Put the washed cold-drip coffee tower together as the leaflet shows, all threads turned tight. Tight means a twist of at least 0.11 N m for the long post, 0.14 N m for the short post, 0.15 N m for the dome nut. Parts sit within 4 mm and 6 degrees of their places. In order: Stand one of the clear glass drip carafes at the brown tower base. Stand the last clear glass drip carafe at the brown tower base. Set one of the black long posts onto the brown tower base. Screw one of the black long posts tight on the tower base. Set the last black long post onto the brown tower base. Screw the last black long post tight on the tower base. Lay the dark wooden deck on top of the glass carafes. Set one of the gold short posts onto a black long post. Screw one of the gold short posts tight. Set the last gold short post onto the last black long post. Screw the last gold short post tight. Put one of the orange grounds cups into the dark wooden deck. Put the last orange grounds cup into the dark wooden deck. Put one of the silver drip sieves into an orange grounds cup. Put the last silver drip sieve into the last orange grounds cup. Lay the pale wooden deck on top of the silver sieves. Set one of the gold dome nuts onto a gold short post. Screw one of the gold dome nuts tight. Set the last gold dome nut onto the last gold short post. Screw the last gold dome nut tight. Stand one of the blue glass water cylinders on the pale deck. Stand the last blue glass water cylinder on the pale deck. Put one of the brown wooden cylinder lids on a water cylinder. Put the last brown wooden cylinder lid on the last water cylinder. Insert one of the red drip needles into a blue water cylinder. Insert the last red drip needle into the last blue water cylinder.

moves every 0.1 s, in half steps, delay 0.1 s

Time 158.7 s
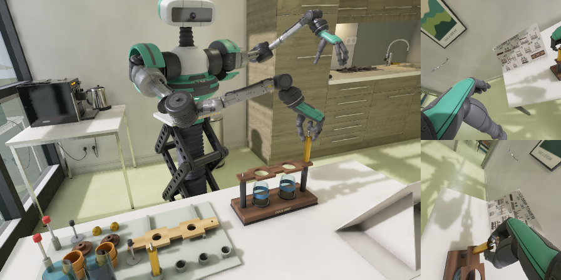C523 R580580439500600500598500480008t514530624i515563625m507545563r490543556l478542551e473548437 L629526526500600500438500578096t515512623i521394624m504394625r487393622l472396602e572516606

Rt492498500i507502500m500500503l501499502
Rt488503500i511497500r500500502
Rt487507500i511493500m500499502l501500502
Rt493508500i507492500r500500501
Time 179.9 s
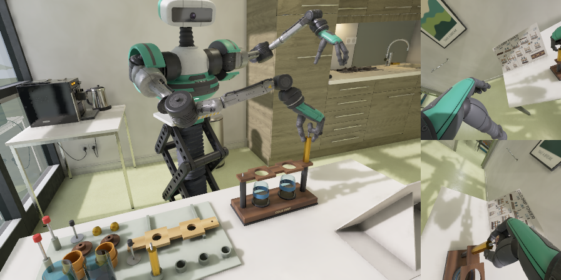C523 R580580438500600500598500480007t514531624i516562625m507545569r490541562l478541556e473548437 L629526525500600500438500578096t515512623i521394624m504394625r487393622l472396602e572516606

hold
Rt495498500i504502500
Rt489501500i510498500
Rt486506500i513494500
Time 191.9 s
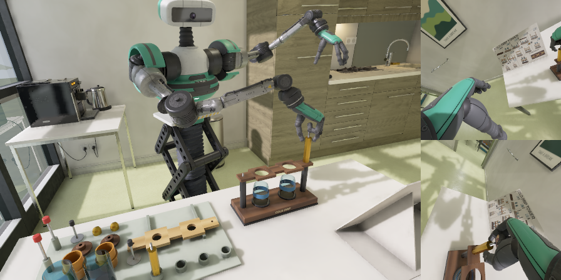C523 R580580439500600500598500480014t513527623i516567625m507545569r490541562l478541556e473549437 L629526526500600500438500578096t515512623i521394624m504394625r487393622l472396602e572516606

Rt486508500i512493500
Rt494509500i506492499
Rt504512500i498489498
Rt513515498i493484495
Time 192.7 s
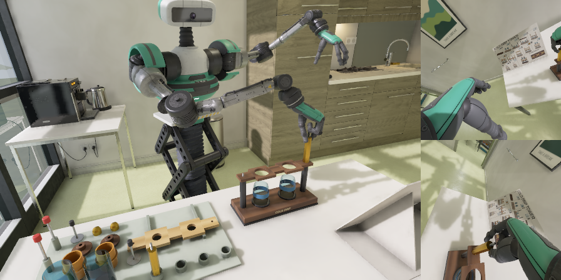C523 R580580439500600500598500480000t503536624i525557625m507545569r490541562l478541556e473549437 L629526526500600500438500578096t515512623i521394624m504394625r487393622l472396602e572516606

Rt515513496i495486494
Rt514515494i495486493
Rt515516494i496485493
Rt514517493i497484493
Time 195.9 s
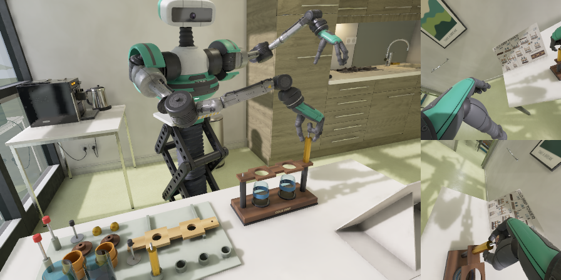C523 R580580439500600500598500480013t515527624i515567625m507545569r490541562l478541556e473549437 L629526526500600500438500578096t515512623i521394624m504394625r487393622l472396602e572516606

Rt500500501
Rm500500501
Rm500499504r500500502l500500502
hold
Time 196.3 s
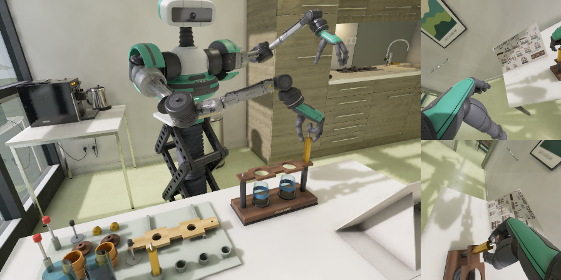C523 R580580439500600500598500480014t514527624i515567625m507545570r490541562l478541556e473549437 L629526526500600500438500578096t515512623i521394624m504394625r487393622l472396602e572516606

R500500500500498500500t501499500i500501501m499499504
R500500500500492500500r500500502l500500501
R500498500500488500500t500499500i500501500
R500498500500484500500l500499501
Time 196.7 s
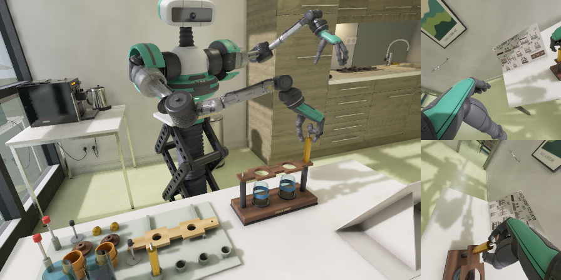C523 R580580439500600500599500484014t515526624i515568626m506543574r490541565l478540558e473549437 L629526526500600500438500578096t515512623i521394624m504394625r487393622l472396602e572516606

R500498500500482500500r500499501
R499498502498482499500
R499498502499482497500l501500501
R500500500501486498500l501499501
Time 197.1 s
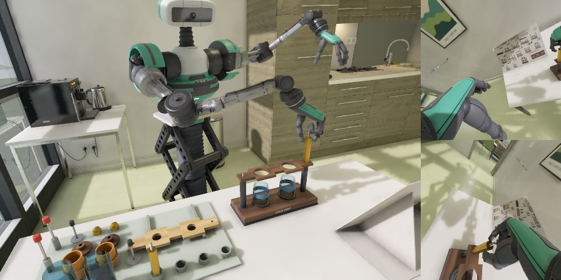C523 R580580439500600499600500497015t515526625i515568625m506543574r490540566l478540559e473548437 L629526526500600500438500578096t515512623i521394624m504394625r487393622l472396602e572516606

R498500499500492500500
R500498500500496500500
hold
R500500500
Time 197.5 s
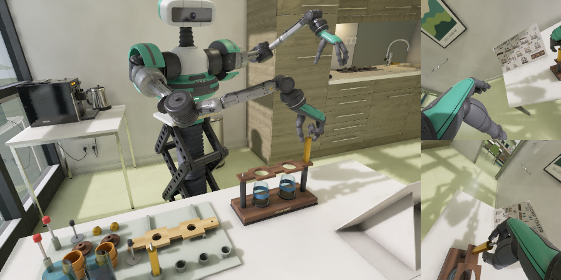C523 R580580439500600499600500503015t515526625i515568625m506543574r490540566l479539560e473548437 L629526526500600500438500578096t515512623i521394624m504394625r487393622l472396602e572516606

hold
Rt500504500i500498500
R500500500500502500500t500506500i500496500
hold
R499498502500502500500t500500499i500496500
R499498502500504500500t500499499i500496500
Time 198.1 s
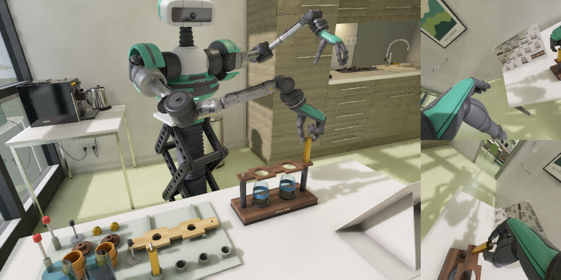C523 R580580439500600499600500502010t515529625i516565625m506543574r490540566l479539560e473548437 L629526526500600500438500578096t515512623i521394624m504394625r487393622l472396602e572516606

R500500500500504500500i500495500
R500500500500506500500t501512497i501490497m500500499
R500500500500510500500t503529490i504475489m500500497r500500497l500501498
R498500499500512500500t506542480i508463478l501500497
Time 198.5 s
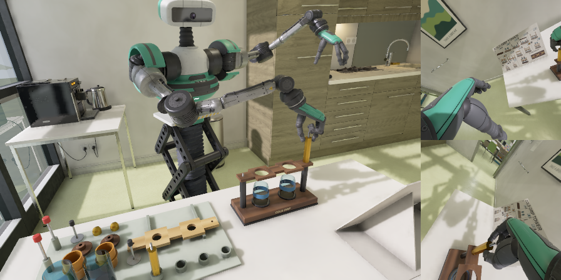C523 R581580439501600499600499498009t515529624i515562626m506543574r490540566l479539560e473548437 L629526526500600500438500578096t515512623i521394624m504394625r487393622l472396602e572516606

R497498501500514500500t506543478i508462477m500500497r500500497l501500497
R500498500500516500500t507543477i509461476m500500497r500500497l501500497
R500498500500516500500m500500497
R500498500500516500500m500500497r500500497l500500498
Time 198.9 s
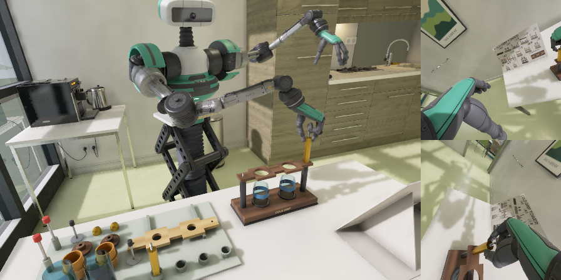C523 R580580439500600499599500488006t513532624i516561625m506544571r491540562l480539556e473549437 L629526526500600500438500578096t515512623i521394624m504394625r487393622l472396602e572516606

R500498500499516502500m500500497r500500497l500500498
R500498500499516502500
R499498497500516500500m500500497r499501498l500501498
R499498497500516500500
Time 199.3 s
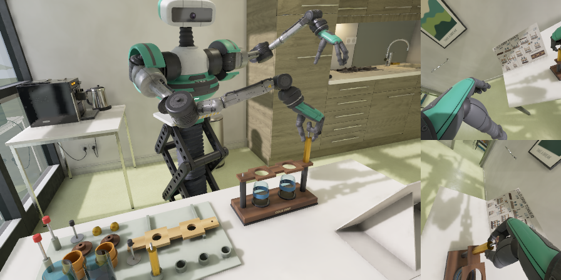C523 R580580439500600499597500476005t511532624i516561625m506544567r491540559l479539553e474549438 L629526526500600500438500578096t515512623i521394624m504394625r487393622l472396602e572516606

R499498497500516500500t512542477i508462477m500500497r499501498
R499498497500518500500m500501498r500501499l500501499e503494499
R499498497498518499500
R499498497498516499500
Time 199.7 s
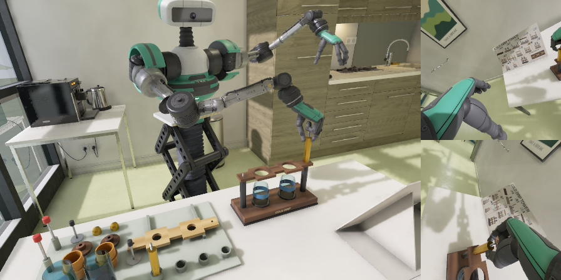C523 R581580439500600500593500464005t509532623i516561625m506544564r490541557l479541552e474549438 L629526526500600500438500578096t515512623i521394624m504394625r487393622l472396602e572516606

R499498497499516502500t515542477m500501499r500501499l500501499
R497498497499516502500
R497498497500512500500t517542477i507463478r500501499
R497498497500508500500
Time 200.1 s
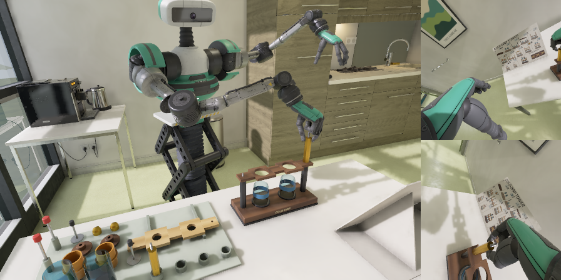C523 R581580439500600499589500454006t508532623i517560625m506545563r490542556l478542551e475549439 L629526526500600500438500578096t515512623i521394624m504394625r487393622l472396602e572516606

R497498497500506500500
R497498497499506502500t518543476r499501500
R497498497499508502500
R497498497500508500500
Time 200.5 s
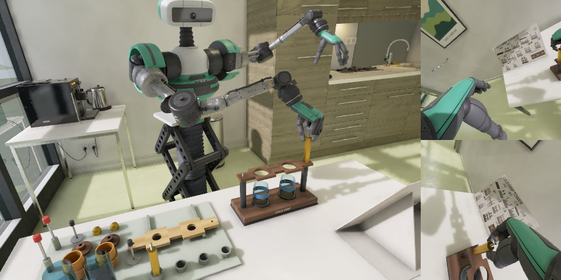C523 R581580439500600500587500450006t508532623i517561625m506546563r490542556l478542551e476549439 L629526526500600500438500578096t515512623i521394624m504394625r487393622l472396602e572516606

R497498497500512500500t519543476
R497498497500514500500
R497498497499512502500
R496500498499510502500t520543475i507464479
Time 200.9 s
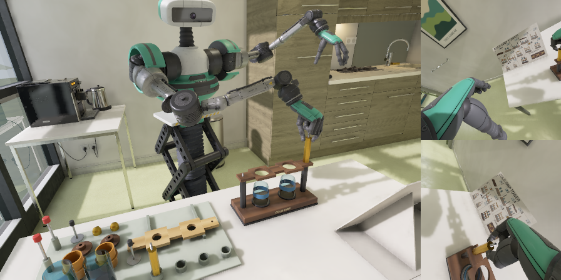C523 R581580439500600500583500444006t508532623i517560625m506546563r490543556l478542551e477549440 L629526526500600500438500578096t515512623i521394624m504394625r487393622l472396602e572516606

R498498499501498498500
hold
R498498499500498500500
Rt520544474
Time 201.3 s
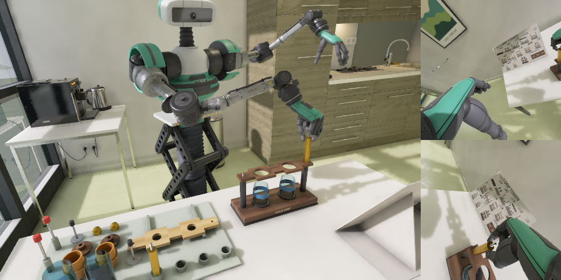C523 R581580439501600500582499443006t509532623i517561625m506546563r490543556l478542551e476549440 L629526526500600500438500578096t515512623i521394624m504394625r487393622l472396602e572516606

hold
Rt513526490i503478491
Rt501503500i500498500
Rt500499500i500501500
Rt500499500i499501500
